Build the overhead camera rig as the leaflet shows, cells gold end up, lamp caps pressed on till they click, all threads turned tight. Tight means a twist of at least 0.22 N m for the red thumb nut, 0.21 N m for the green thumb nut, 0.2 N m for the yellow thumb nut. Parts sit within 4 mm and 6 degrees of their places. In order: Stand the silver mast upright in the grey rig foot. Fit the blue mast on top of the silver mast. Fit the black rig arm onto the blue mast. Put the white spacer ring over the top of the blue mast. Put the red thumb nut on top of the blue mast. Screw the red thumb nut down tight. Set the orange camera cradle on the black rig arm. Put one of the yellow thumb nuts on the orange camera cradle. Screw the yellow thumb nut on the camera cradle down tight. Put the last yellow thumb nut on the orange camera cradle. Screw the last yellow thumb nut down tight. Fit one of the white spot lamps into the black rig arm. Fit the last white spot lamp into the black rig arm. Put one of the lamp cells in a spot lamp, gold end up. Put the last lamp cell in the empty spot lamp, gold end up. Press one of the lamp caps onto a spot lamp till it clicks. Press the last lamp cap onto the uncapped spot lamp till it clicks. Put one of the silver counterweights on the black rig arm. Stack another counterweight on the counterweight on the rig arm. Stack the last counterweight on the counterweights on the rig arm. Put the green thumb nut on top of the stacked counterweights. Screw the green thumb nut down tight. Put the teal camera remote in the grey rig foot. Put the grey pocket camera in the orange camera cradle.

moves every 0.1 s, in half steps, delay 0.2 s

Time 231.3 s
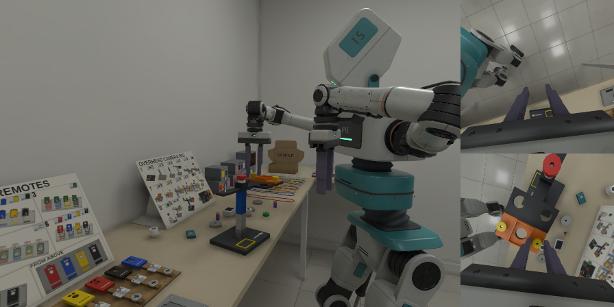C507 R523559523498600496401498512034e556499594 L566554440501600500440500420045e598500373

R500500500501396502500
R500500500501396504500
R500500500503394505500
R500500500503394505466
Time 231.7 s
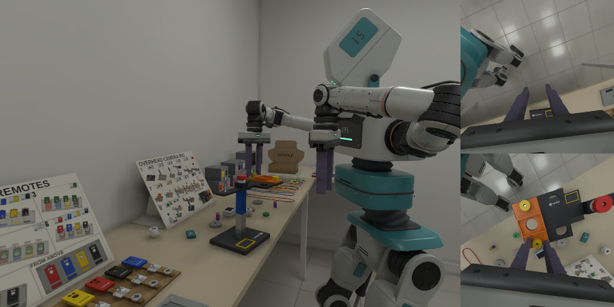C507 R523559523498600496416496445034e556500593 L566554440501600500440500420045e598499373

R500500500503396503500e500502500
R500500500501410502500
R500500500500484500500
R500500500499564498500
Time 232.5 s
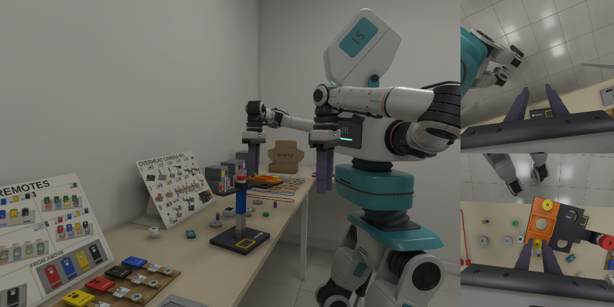C507 R523559523498600496440496420024e555502593 L566554440501600500440500420045e598500373

R501500502499606496500
R502500501499604496500
R502500501497604495500
R502500501497606495500e502488499
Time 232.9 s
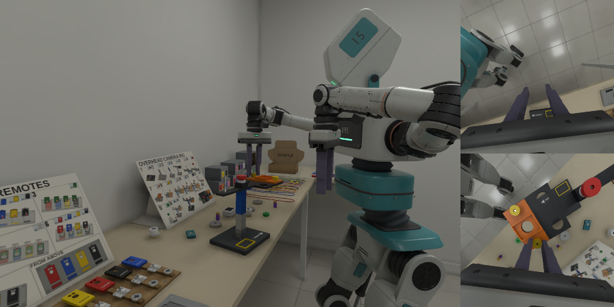C507 R523559523498600496401497488024e556499593 L566554440501600500440500420045e598500373

R499500502497606495500
R500500500497604495500
R500500500497606495500e504484499
R502498501497606495500
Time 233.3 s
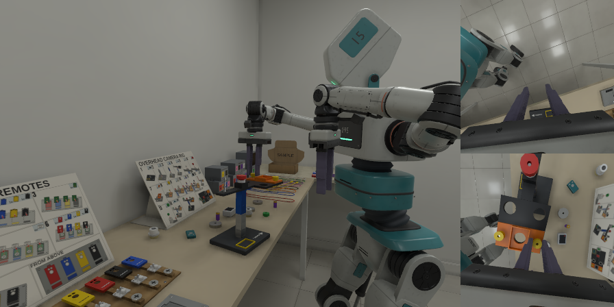C507 R523559523498600496422501563024e557497593 L566554440501600500440500420045e598500373

R500498500497606495500
R500498500497606495500
R500500500497604495500
R500500500497604497500
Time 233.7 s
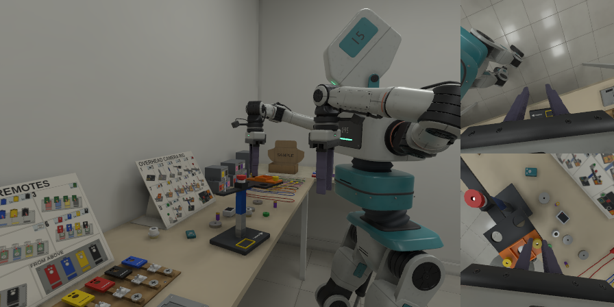C507 R523559523498600496492503600024e557494593 L566554440501600500440500420045e598500373

R500498500497606497500e506482500
R500498500497606497500
R500498500497606497500
R500498500497604497510
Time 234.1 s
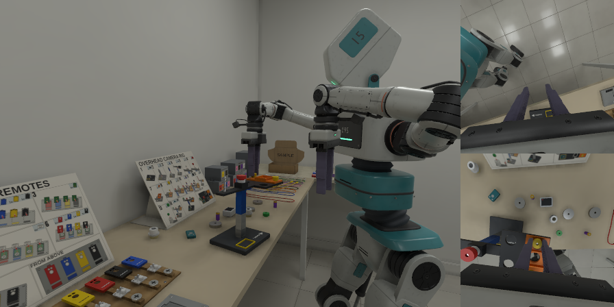C507 R523559523498600496566504575024e558491593 L566554440501600500440500420045e598500373

R500498500497604497500e507480496
R500500500499590498500
R500500500500516500500
R500500500501438502500
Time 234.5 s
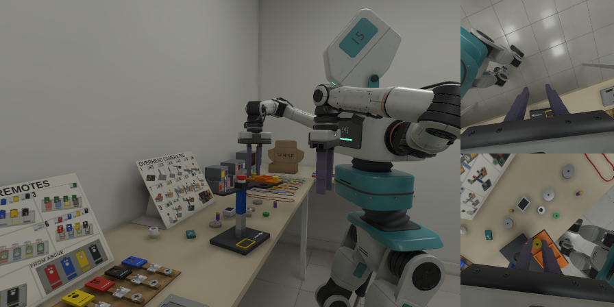C507 R523559523498600496600502507029e559488592 L566554440501600500440500420045e598500373

R500500500501402502500
R500500500501394504500
R500500500503394505500
R500500500503394505500e496510501
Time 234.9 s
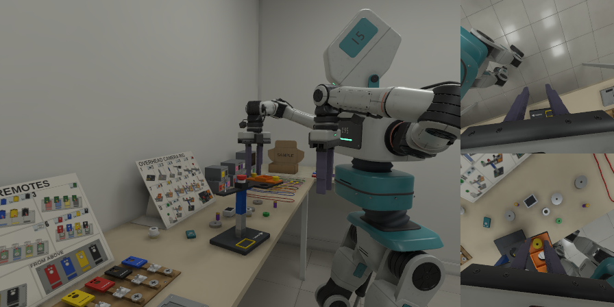C507 R523559523498600496587503549034e559489592 L566554440501600500440500420045e598500373

R500500500501396502500
R500500500501396502500
R500502500503394505500
R500500500503394505500
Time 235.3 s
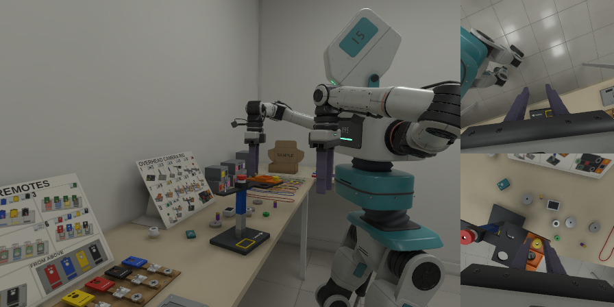C507 R523559523499600496526504597034e558492593 L566554440500600500440500420045e598500373

R500500500501396504500e499510504
R500500500501396504500
R500500500503394505500
R500500500503394503500
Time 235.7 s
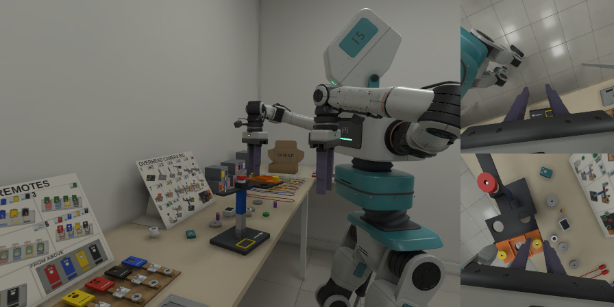C507 R523559523498600496448502585034e557495593 L566554440501600500440500420045e598500373

R500500500501396502500
R500500500501396504500e499506502
R499500502503394505500
R500500500503394505500
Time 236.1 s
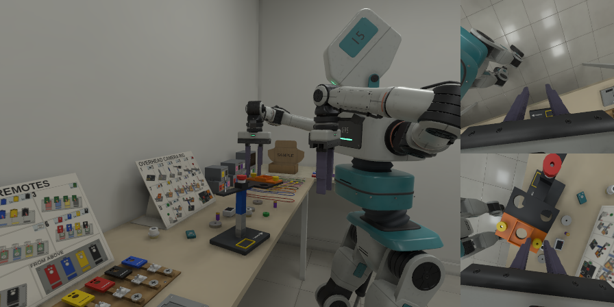C507 R523559523498600496402499522034e556498593 L566554440501600500440500420045e598500373

R501500498503396503500
R500500500503396503500
R500500500501394504500
R500500500501394504466e499506502
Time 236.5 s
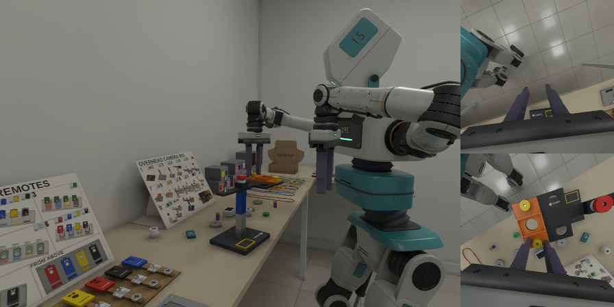C507 R523559523498600496416496445034e556500593 L566554440501600500440500420045e598500373

R499500502503396503500
R500498500503402503500
R500500500501438502500
hold
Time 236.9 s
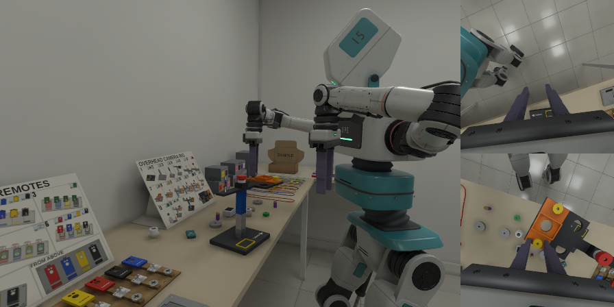C507 R523559523498600496481496402034e555502593 L566554440500600500440500420045e598500373

hold
hold
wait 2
R500500500501544498500
R500500500499588496500
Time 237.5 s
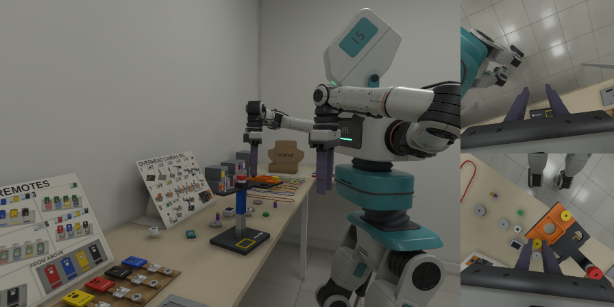C507 R523559523498600496499496400023e555503593 L566554440501600500440500420045e598500373

R500500500499604496500e504486501
R502500501499606496500
R502500501499606496500
R500502500497604495500
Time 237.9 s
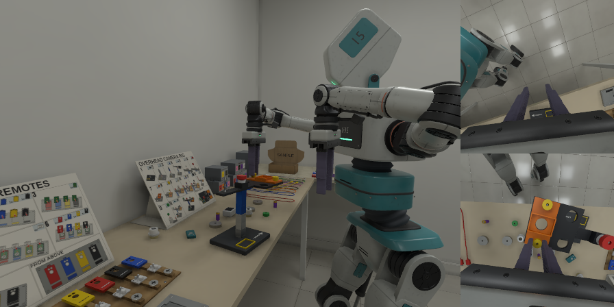C507 R523559523498600496440496420023e555502593 L566554440501600500440500420045e598500373

R499502502497604495500
R500500500499606496500e502484499
R500500500499606496500
R500500500499606496500
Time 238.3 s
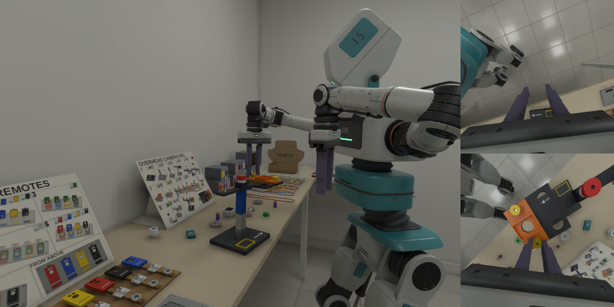C507 R523559523498600496401497488023e556500594 L566554440501600500440500420045e598500373

R500500500497606495500
R500500500497604495500
R500500500497604495500e504484499
R502500501497606495500
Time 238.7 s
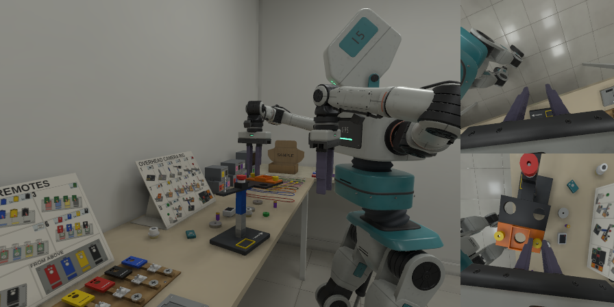C507 R523559523498600496422501563023e556497593 L566554440501600500440500420045e598499373

R502500501499606496500
R500500500497606495500
R500500500497606495500
R500500500497604495500e505482497
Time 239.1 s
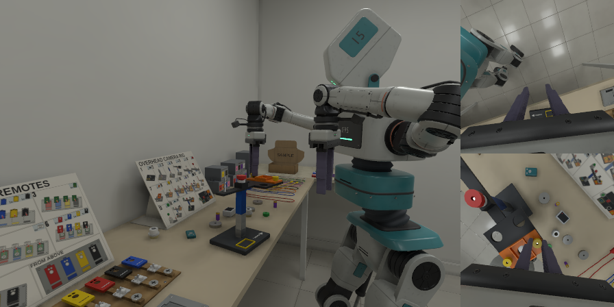C507 R523559523498600496491504600023e557494593 L566554440501600500440500420045e598500373

R500500500499604498500
R500498500499606498500
R500500500497606495500
R500500500497604495511
